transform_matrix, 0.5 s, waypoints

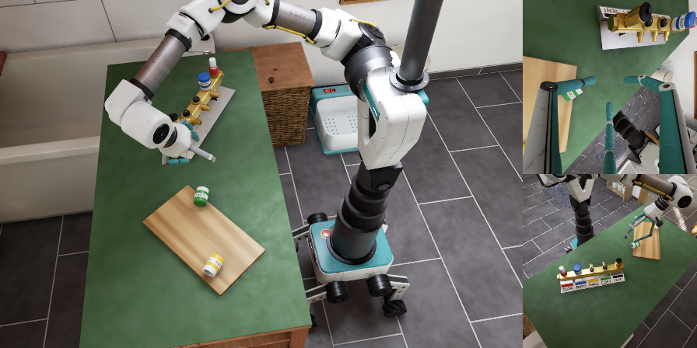R 525 -54 1009, -25 -42 -87, -86 -31 40, 62, tips 0 -37 200, 32 19 200, -33 18 200. Base. Camera 446 681 1891, -8 -58 -81, -99 15 -1
matrix: 0.437 -0.863 -0.252 0.525 -0.852 -0.308 -0.422 -0.054 0.287 0.399 -0.871 1.009; gripper: 0.062; thumb: 0.000 -0.037 0.200; index: 0.032 0.019 0.200; middle: -0.033 0.018 0.200
base: 0.000 0.000 0.000

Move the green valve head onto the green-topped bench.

matrix: 0.313 -0.933 -0.180 0.532 -0.752 -0.128 -0.647 0.021 0.581 0.338 -0.741 0.938; thumb: 0.000 -0.036 0.200
